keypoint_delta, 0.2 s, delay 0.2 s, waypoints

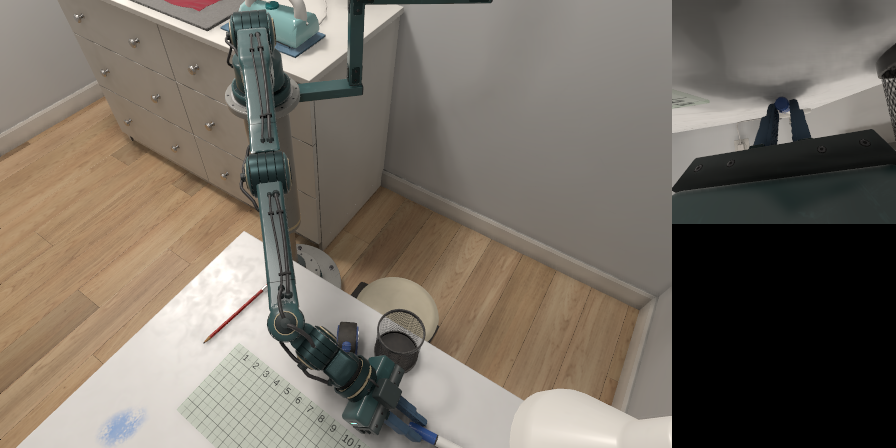R 125 769 188, 73 57 -38, 45 2 89, 17. Camera 789, -1 78 63, 100 1 0

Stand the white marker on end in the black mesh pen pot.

R500488500507499514493499486
